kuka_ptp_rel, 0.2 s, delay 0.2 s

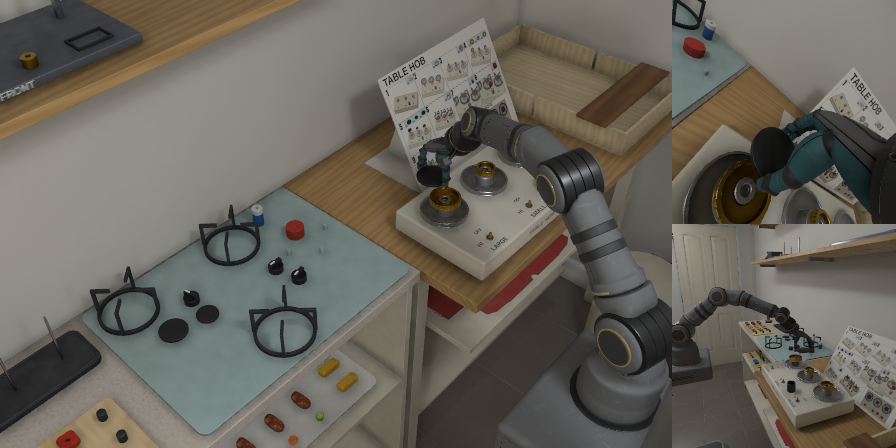R joints 15 42 -14 70 30 33 -31, 625 -215 145, 2 0 -100, 98 -21 2, 68, tips 13 1 105, 17 82 106, 3 80 105. Torso joints 584. Base. Camera -138 854 1159, 53 -53 -66, -72 -69 -3

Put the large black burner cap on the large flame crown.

PTP_REL {A1 0.02, A2 -0.03, A3 0.05, A4 0.13, A5 0.03, A6 -0.10, A7 -0.07}
GRIP(52.6)
SET_thumb({thumb_x 1.4, thumb_y 0.0, thumb_z -0.1})
SET_base({forward -4.3, left -6.0, turn_left -0.01})
